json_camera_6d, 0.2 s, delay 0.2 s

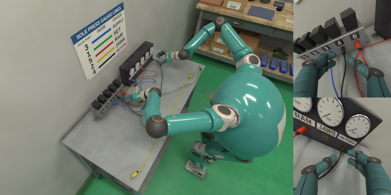R 90 -305 1359, -71 -4 71, 25 -95 19, 26, tips 0 -22 145, 12 20 146, -12 21 147. L -139 2 1118, -80 10 59, 55 -27 79, 30, tips 0 24 145, 12 -23 146, -12 -23 147. Base. Camera 945, 1 -62 -78
{"right": {"position": [0.090, -0.305, 1.359], "rotation": [-0.664, -0.306, -0.682, 0.247, -0.951, 0.186], "gripper": 0.026, "thumb": [0.000, -0.022, 0.145], "index": [0.012, 0.020, 0.146], "middle": [-0.012, 0.021, 0.147]}, "left": {"position": [-0.139, 0.002, 1.118], "rotation": [-0.237, -0.958, -0.160, 0.549, -0.268, 0.792], "gripper": 0.030, "thumb": [0.000, 0.024, 0.145], "index": [0.012, -0.023, 0.146], "middle": [-0.012, -0.023, 0.147]}, "base": [0.000, 0.000, 0.000]}

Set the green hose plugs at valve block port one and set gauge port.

{"right": {"position": [0.153, -0.297, 1.335], "rotation": [-0.657, -0.491, -0.572, 0.509, -0.849, 0.145], "gripper": 0.026, "thumb": [0.000, -0.023, 0.145], "index": [0.012, 0.021, 0.146], "middle": [-0.012, 0.022, 0.147]}, "left": {"position": [-0.115, 0.026, 1.078], "rotation": [-0.483, -0.817, -0.315, 0.142, -0.428, 0.892], "gripper": 0.030, "thumb": [0.000, 0.025, 0.145], "index": [0.012, -0.022, 0.146], "middle": [-0.012, -0.024, 0.146]}, "base": [0.000, 0.000, 0.000]}
